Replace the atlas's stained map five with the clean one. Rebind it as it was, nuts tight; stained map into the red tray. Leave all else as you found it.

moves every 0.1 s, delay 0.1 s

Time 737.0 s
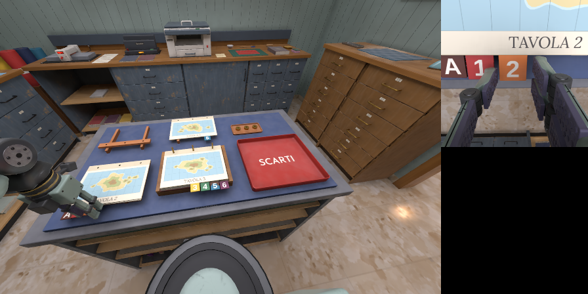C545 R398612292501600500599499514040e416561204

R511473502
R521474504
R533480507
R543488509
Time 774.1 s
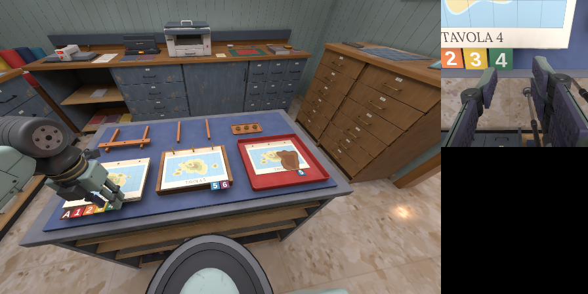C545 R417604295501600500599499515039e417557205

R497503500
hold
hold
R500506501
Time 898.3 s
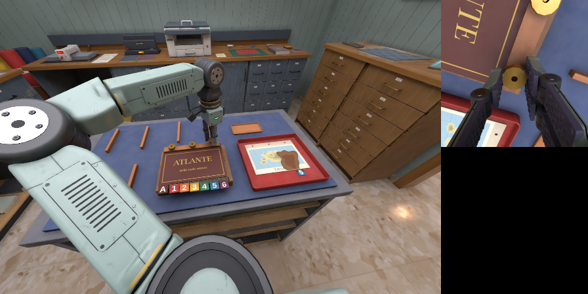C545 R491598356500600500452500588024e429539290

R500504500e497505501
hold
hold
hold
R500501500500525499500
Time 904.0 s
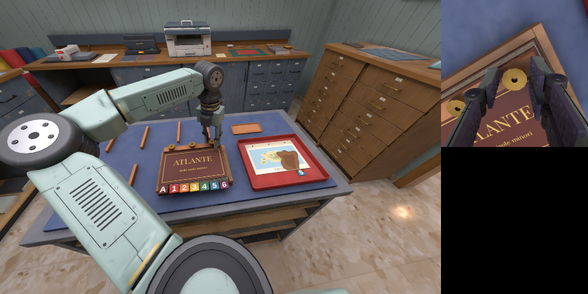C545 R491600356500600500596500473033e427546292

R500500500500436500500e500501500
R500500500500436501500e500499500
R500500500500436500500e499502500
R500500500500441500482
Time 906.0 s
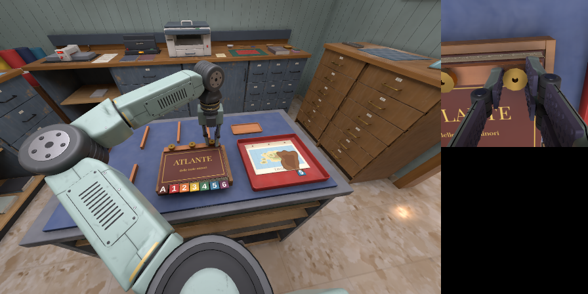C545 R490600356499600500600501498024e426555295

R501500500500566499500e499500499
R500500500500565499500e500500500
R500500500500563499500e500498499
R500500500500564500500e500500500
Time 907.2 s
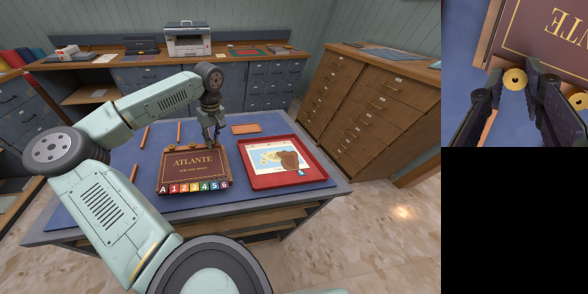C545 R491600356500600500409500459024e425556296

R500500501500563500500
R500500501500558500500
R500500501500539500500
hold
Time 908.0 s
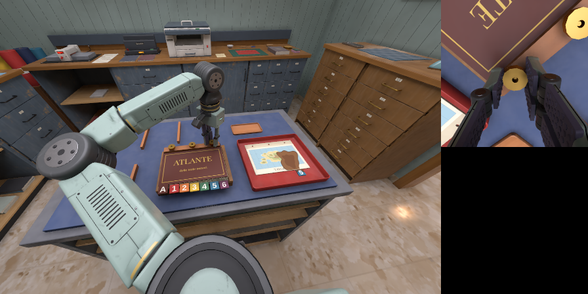C545 R491600356500600500418500557024e425561297

hold
hold
R500500500500496500500
R500501500500475500500
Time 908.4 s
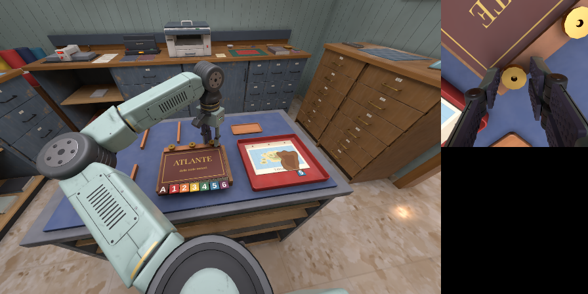C545 R491600356500600500418500557033e425561297

R500501500500452500500e500485494
R500500500500439500500
R500499500500438500500
R500499500500436500500
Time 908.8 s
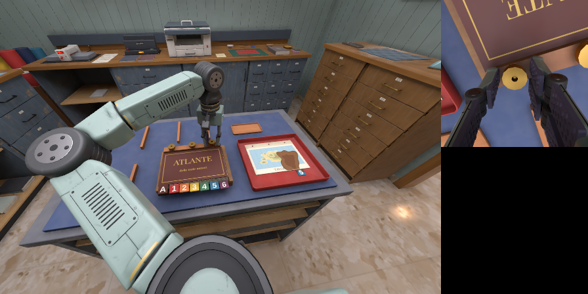C545 R491600356500600500400500506033e426556296

R500500500500436500500
R500500500500437500500
R500500500500437500500e502487495
R500500500500436500500e501492496
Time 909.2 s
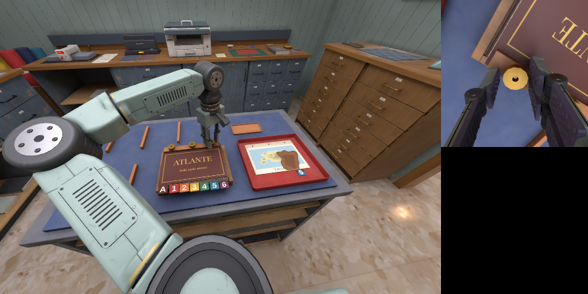C545 R491600356500600500433500426033e427548293

R500500500500435500500e499500499
R500500500500436500500e499500499
R500500500500437500500e499501500
R500500499500438501500e500499499
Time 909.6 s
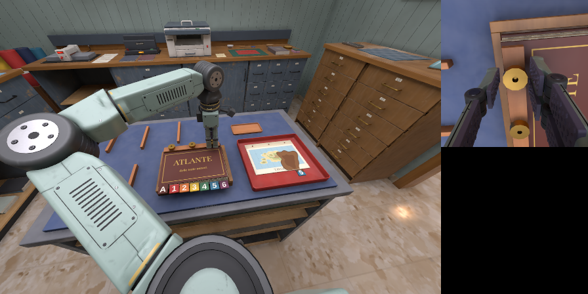C545 R491600356500600500518500402033e427546292

R500500500500437501500e500501500
R500500500500435500500e500500500
R500500500500437500500e499502500
R500500500500436500500e500499499
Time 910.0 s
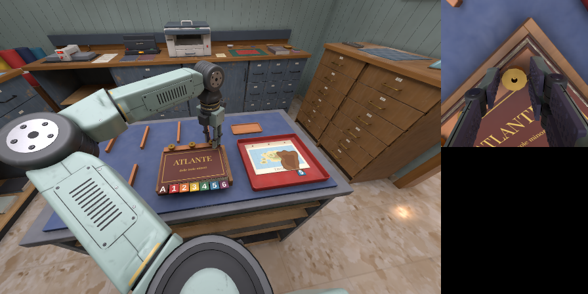C545 R491600356500600500588500452033e427546292

R500500500500436501500e500500500
R500500500500436501500e500499500
R500500500500437500500e499503501
R500500500500436500500e500500500
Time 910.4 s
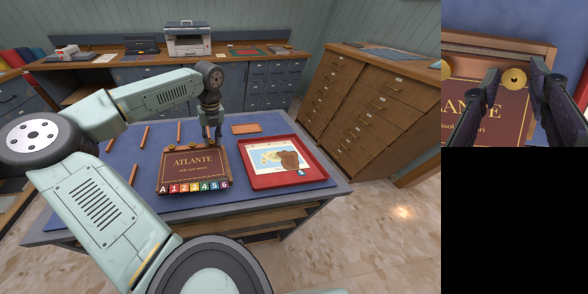C545 R491600356500600500592500539033e427546292

R500500500500441500482e500498499
R500500500500461500500
R500500500500485500500
hold
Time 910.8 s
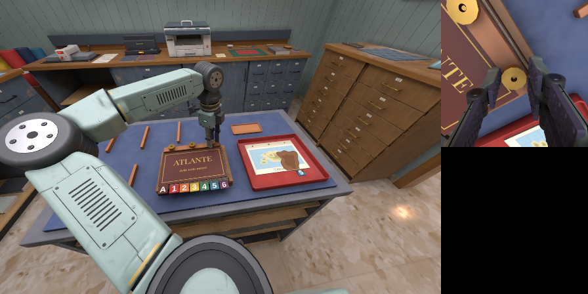C545 R491600356500600500539500592027e427546292

hold
hold
hold
hold
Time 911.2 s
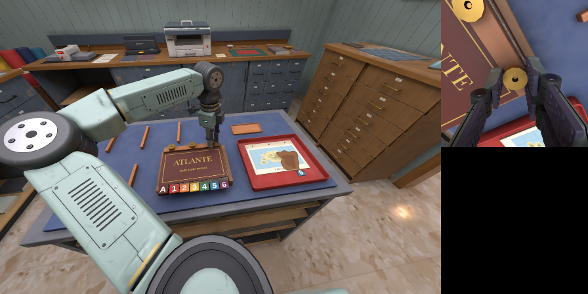C545 R491600356500600499537501593024e427546292

R500500501501504500500e499505501
R500500501501525500500
R500500501500549500500
R501500501500561499500
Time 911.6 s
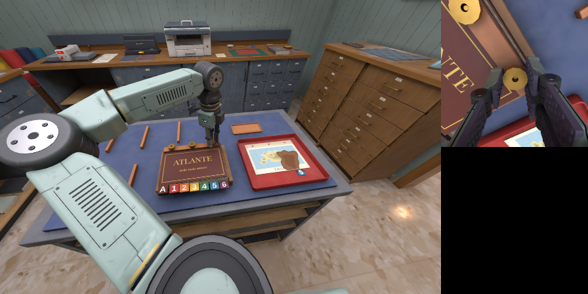C545 R490600356500600500548500588024e427547293

R501500501500564499500
R501500501500564499500
R501500501500565499500e499506502
R501500501500566499500
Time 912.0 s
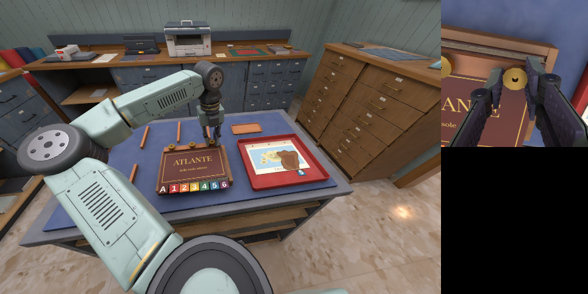C545 R490600356499600500598501521024e426555295

R501500500500565499500e499500499
R501500500500564499500e499501499
R501500500500564499500e500501500
R501500500500563499500e500500500
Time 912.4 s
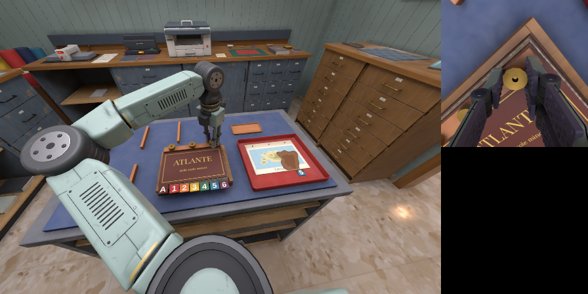C545 R490600356499600500576501435024e426555295

R501500500499565499500
R500500500499563499500e500500500
R500500500499565499500e500500500
R500500500500563500500e500498499
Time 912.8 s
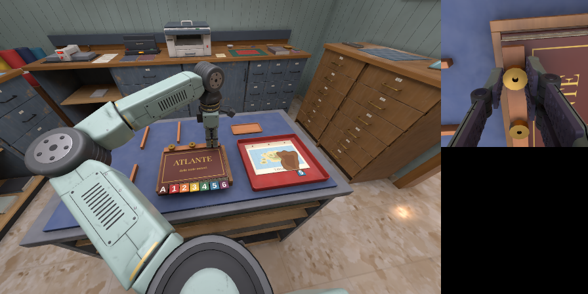C545 R491600356500600500496500400024e425556296

R500500500500565500500e500500500
R500500500500564500500
R500500500500564500500e500500500
R500500500500563500500e500500500
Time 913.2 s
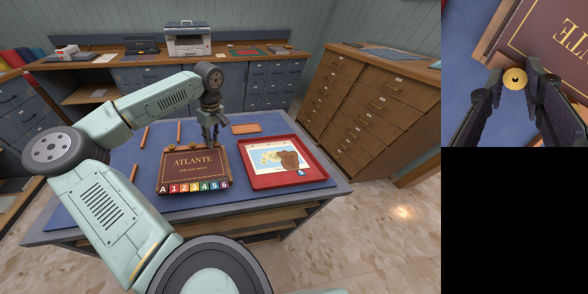C545 R491600356500600500419500441024e425556296

R500500500500564500500e500500500
R499500500500564500500e500498499
R499500500500561500500
R499500501500540500500
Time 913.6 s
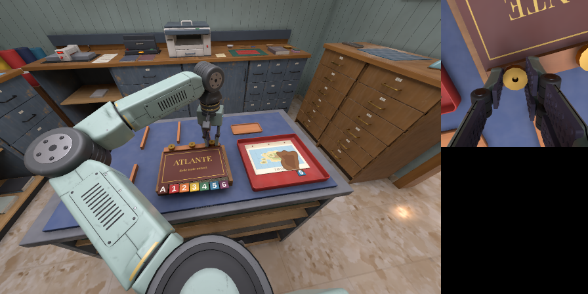C545 R491600356500600500403500525024e425556296

R499500501500515500500
hold
hold
R499500501500500500510
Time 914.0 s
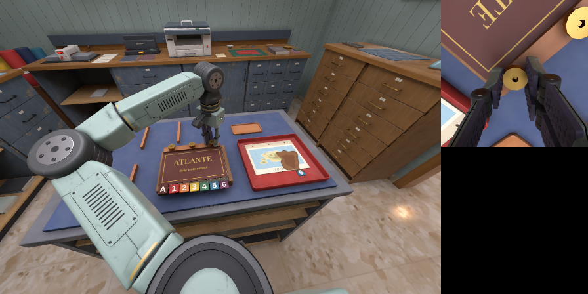C545 R491600356500600500418500557024e425558296

R499500501500500500509
hold
hold
R501500500500495500500
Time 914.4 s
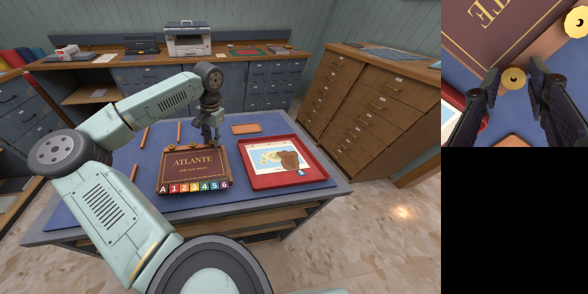C545 R490600356500600500418500558033e425558296

R501500500500475500500
R500500500500454500500
R500500499500442500500e502480493
R500500500500438500500
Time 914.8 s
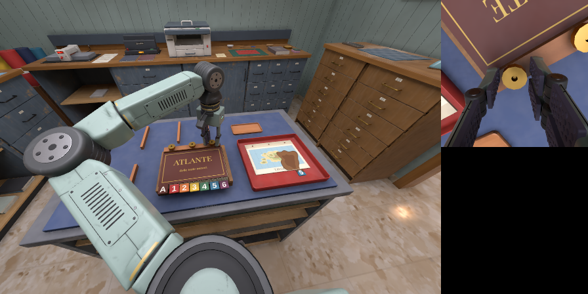C545 R491600356500600500404500529033e426555295

R500500500500438500500
R500499500500438500500
R500499500500438500500e501493497
R500500500500438500500
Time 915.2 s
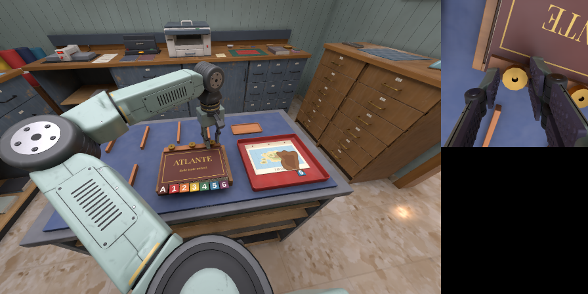C545 R491600356500600500416500445033e427547292

R500501500500439500500e499503500
R499500500500439500500e499500499
R500500500500439500500e498505501
R500500500500439500500e500498499
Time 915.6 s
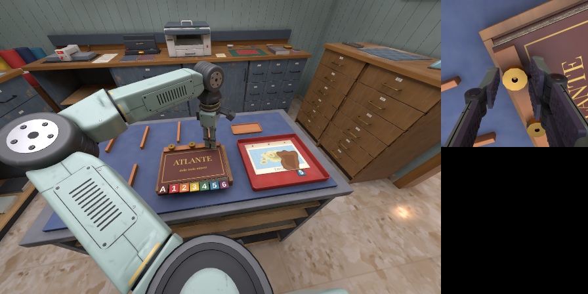C545 R491600356500600500488500401033e427546292

R501500500500439500500e499504501
R500500500500438501500e500498499
R500500500500438501500e500501501
R500500500500439500500e500498499
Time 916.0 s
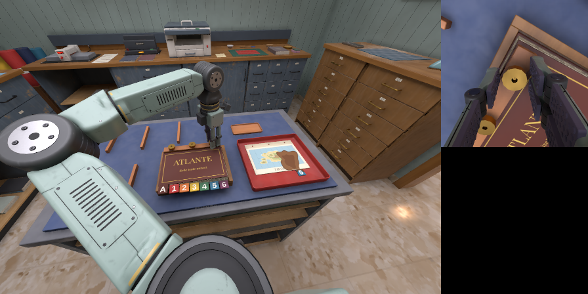C545 R491600356500600500569500427033e427547292

R500500500500438500500e499503500
R499500500500438500500e500499499
R500500500500438500500e499503501
R500500500500438501500e500499500
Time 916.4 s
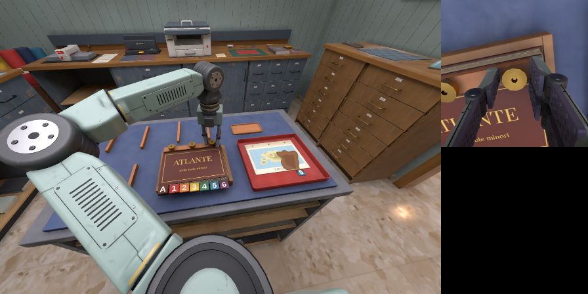C545 R491600356500600500600500505033e427547292

R501500500500438501500e501498500
R500500500500443500482e500500500
R500500500500463500500
R500500500500484500500
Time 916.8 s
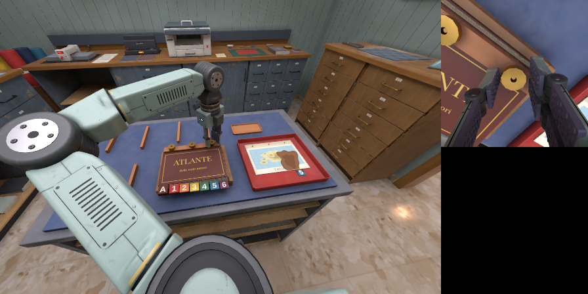C545 R491600356500600500562500578032e427546292

hold
hold
hold
R501500501500505500500
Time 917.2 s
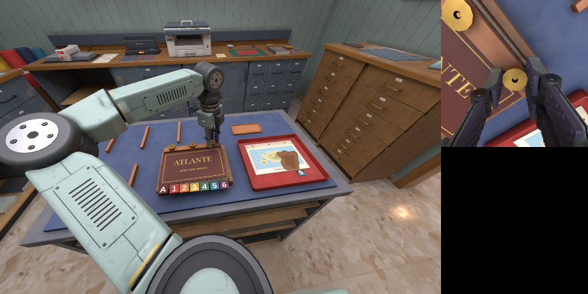C545 R490600356500600500550500587025e427546292

R501500501500525499500
R501500501500547499500
R501500500500560499500e496523507
R501500500501563499500
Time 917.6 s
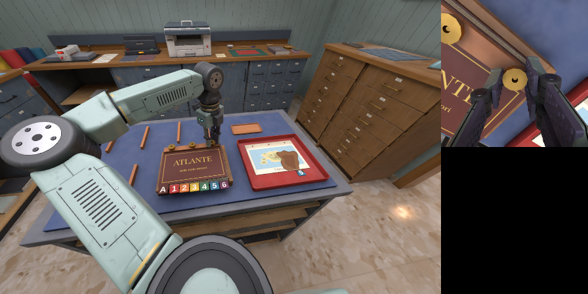C545 R490600356500600499574501567024e426549293

R501500500500564499500
R501500500500564499500e499506502
R501500500500563499500
R500500500500563499500e499503500
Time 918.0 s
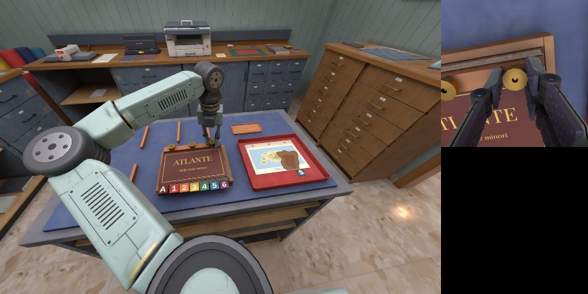C545 R491600356500600500599500486024e426556296

R500500500500562499500e500499499
R500500500500561500500
R500500500500561500500e500499500
R500500500499561500500e500499500
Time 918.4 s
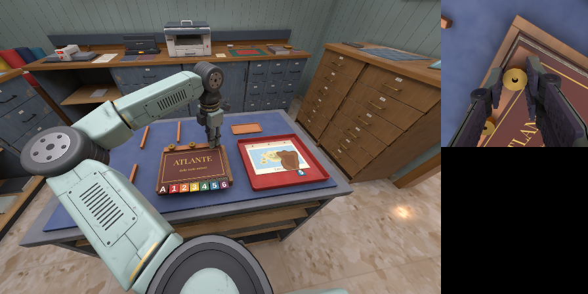C545 R491600356500600500552500414024e425556296

R500500500500561500500e501497500
R500500500500562500500e501498500
R500500500500561500500
R499500500500562500500e501498500
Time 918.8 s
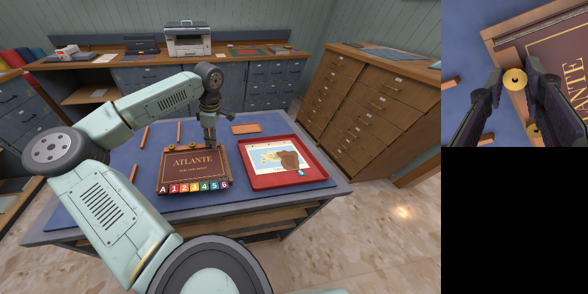C545 R491600356500600500469500405024e425556295

R499500500500562500500e500498499
R499500501500561500500e500502501
R500500501500561500500e500499500
R500500501500561500500
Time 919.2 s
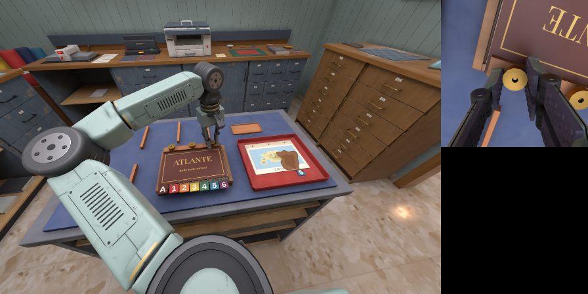C545 R491600356500600500407500463024e425556296

R500500501500561500500
R500500501500558500500
R500500501501538500500
R500500501501516500500
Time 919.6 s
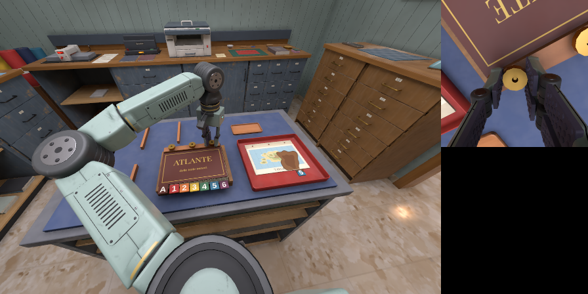C545 R491601356500600499411500545024e425560297

hold
hold
R500500501500500500512
hold
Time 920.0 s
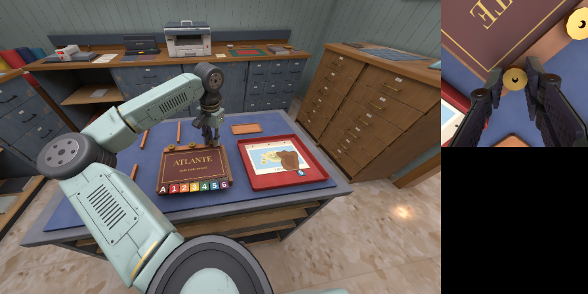C545 R491601356500600500418500557024e425561297

hold
hold
R500498500500500500524
R500491500
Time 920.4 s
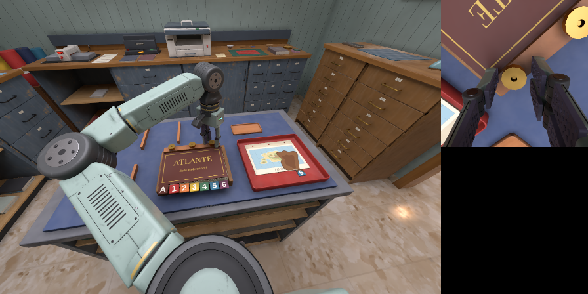C545 R491601356500600500418500557036e425561297

R500483499500499500500
R500475497501495500500
R499472495500491500500
R498471490500489500500
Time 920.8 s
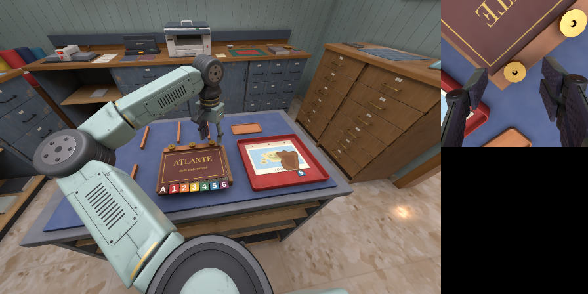C545 R491594355500600500416500555060e426558297

R497471484500489500500
R496470474500489500500e495479481
R494469467500489500500
R494471463500489500500
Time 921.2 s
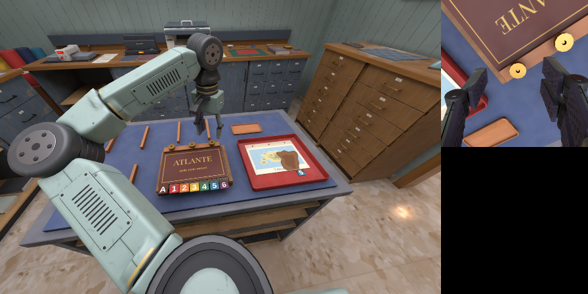C545 R489582349500600500409500541060e425550292

R494476465499489500500
R496483472499489500500
R497488480499490500500
R499493489499493500500
